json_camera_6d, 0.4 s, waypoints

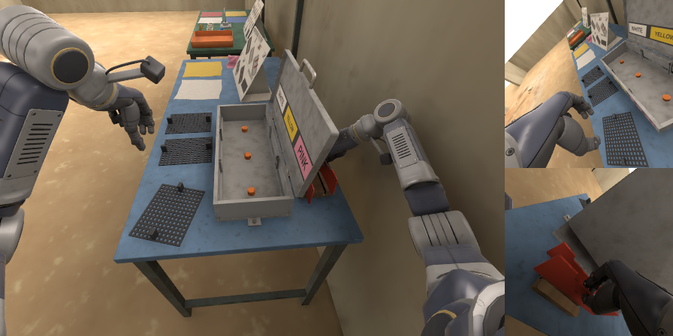R 236 -23 742, -3 42 91, -100 6 -7, 0, tips 14 39 124, 24 51 125, 5 53 125, -10 42 56, -22 41 52. L -234 -68 482, 0 71 71, 14 70 -70, 40, tips 15 -19 125, 24 -74 126, 6 -74 125, -10 -40 66, -21 -39 60. Base. Head -8 45. Camera 617, 0 -70 -71
{"right": {"position": [0.236, -0.023, 0.742], "rotation": [0.087, 0.905, -0.416, -0.996, 0.065, -0.068], "gripper": 0.000, "thumb": [0.014, 0.039, 0.124], "index": [0.024, 0.051, 0.125], "middle": [0.005, 0.053, 0.125], "ring": [-0.010, 0.042, 0.056], "little": [-0.022, 0.041, 0.052]}, "left": {"position": [-0.234, -0.068, 0.482], "rotation": [0.990, -0.097, 0.097, 0.138, 0.701, -0.700], "gripper": 0.040, "thumb": [0.015, -0.019, 0.125], "index": [0.024, -0.074, 0.126], "middle": [0.006, -0.074, 0.125], "ring": [-0.010, -0.040, 0.066], "little": [-0.021, -0.039, 0.060]}, "base": [0.000, 0.000, 0.000], "head": [-0.139, 0.786]}

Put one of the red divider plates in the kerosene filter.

{"right": {"position": [0.248, 0.054, 0.652], "rotation": [-0.349, 0.861, -0.370, -0.928, -0.264, 0.262], "gripper": 0.000, "thumb": [0.018, 0.061, 0.115], "index": [0.020, 0.039, 0.121], "middle": [0.005, 0.045, 0.121], "ring": [-0.011, 0.042, 0.056], "little": [-0.022, 0.042, 0.051]}, "left": {"position": [-0.234, -0.068, 0.482], "rotation": [0.990, -0.098, 0.097, 0.138, 0.701, -0.699], "gripper": 0.040, "thumb": [0.015, -0.018, 0.125], "index": [0.024, -0.074, 0.126], "middle": [0.006, -0.074, 0.125], "ring": [-0.010, -0.041, 0.066], "little": [-0.021, -0.039, 0.060]}, "base": [0.000, 0.000, 0.000], "head": [-0.137, 0.786]}
